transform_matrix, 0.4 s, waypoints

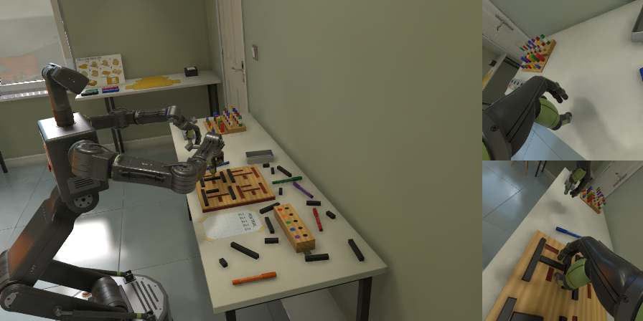R 552 -80 64, 0 2 -100, 43 90 2, 27, tips 15 26 124, 23 68 125, 6 67 125, -10 41 62, -22 40 56. L 611 237 84, 1 1 -100, -87 -48 -1, 28, tips 15 -25 124, 24 -68 126, 6 -68 125, -10 -40 66, -21 -39 60. Base. Camera -96 -1502 832, 44 79 -42, 85 -52 -7
right matrix: -0.903 0.430 0.004 0.552 0.430 0.903 0.015 -0.080 0.003 0.015 -1.000 0.064; gripper: 0.027; thumb: 0.015 0.026 0.124; index: 0.023 0.068 0.125; middle: 0.006 0.067 0.125; ring: -0.010 0.041 0.062; little: -0.022 0.040 0.056
left matrix: 0.485 -0.874 0.006 0.611 -0.874 -0.485 0.009 0.237 -0.005 -0.009 -1.000 0.084; gripper: 0.028; thumb: 0.015 -0.025 0.124; index: 0.024 -0.068 0.126; middle: 0.006 -0.068 0.125; ring: -0.010 -0.040 0.066; little: -0.021 -0.039 0.060
base: 0.000 0.000 0.000

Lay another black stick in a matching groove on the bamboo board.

right matrix: -0.632 0.775 0.010 0.558 0.775 0.632 0.013 -0.160 0.004 0.016 -1.000 0.085; middle: 0.007 0.068 0.125; ring: -0.010 0.040 0.065; little: -0.022 0.040 0.059
left matrix: 0.485 -0.875 0.006 0.611 -0.875 -0.485 0.009 0.237 -0.005 -0.010 -1.000 0.084; middle: 0.006 -0.069 0.125; ring: -0.010 -0.040 0.065; little: -0.021 -0.039 0.059
